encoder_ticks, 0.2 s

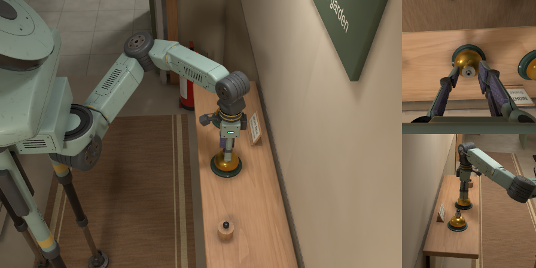R joints -63 105 74 111 70 99 131, 659 35 76, 0 0 -100, 4 100 0, 41. Torso joints 591. Camera 522 -790 1049, 5 67 -74, 100 -6 1
1332,3245,2890,3307,2841,3175,3538,41,591

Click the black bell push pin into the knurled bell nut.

1335,3253,2880,3300,2832,3183,3538,41,591
